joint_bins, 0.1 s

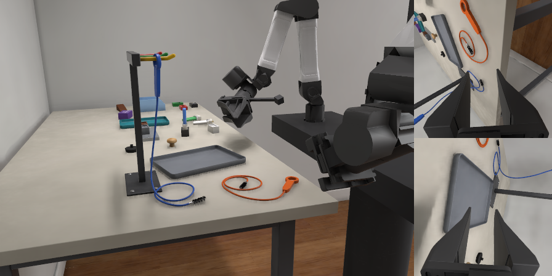R joints -14 6 157 -29 34 60, 356 -209 96, 60 70 -39, 36 20 91, 32. L joints -20 7 134 36 35 -4, 313 247 94, 31 -75 -58, -8 59 -81, 36. Camera 643 805 331, -18 -95 -26, -98 19 -3

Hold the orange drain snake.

134 127 123 134 131 119 107 134 128 125 129 131 121 122
